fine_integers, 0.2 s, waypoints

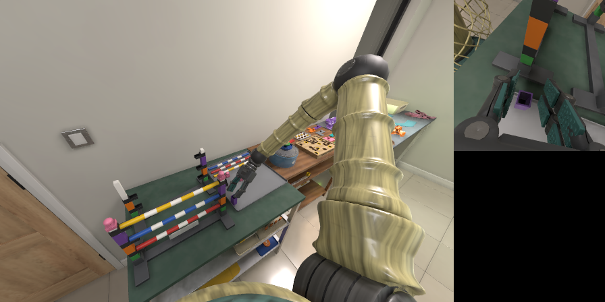R 569 -353 104, -10 70 -71, 99 14 1, 42. Base. Camera 126 -45 745, 71 -42 -57, -51 -86 0
56871,-35277,10377,-16166,-18697,-6710,4222,0,0,0

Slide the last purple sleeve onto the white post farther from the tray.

56905,-35314,6312,-16300,-18800,-6614,4224,53,1,-7
